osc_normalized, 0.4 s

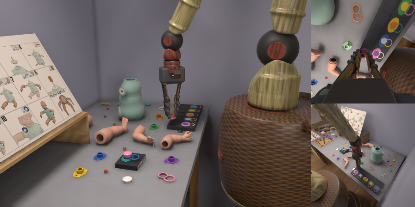R 361 -155 71, 0 1 -100, -98 -19 0, 18. Base. Camera 460 936 437, -3 -96 -29, -100 4 -1

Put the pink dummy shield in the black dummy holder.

[-0.104, -0.060, -0.087, -0.004, 0.007, 0.071, 0.79, 0.000, 0.000, 0.000]
